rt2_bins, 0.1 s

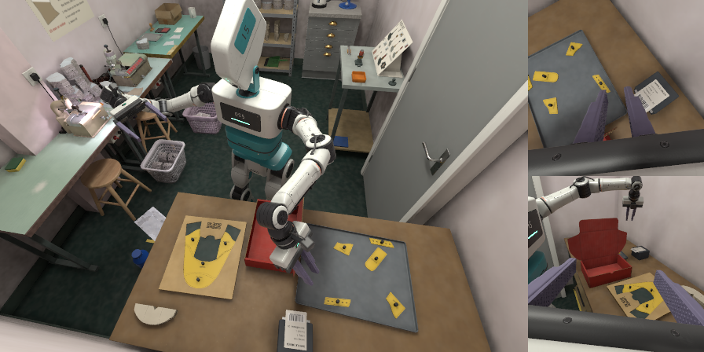R 392 -278 428, 14 96 -23, 98 -16 -10, 128. L 600 520 341, 5 54 -84, 100 -10 0, 28. Base. Camera 843 507 1078, -54 -31 -79, -48 88 -2

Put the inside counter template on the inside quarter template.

0 128 128 128 128 128 128 0 125 147 124 129 130 118 199 128 128 128
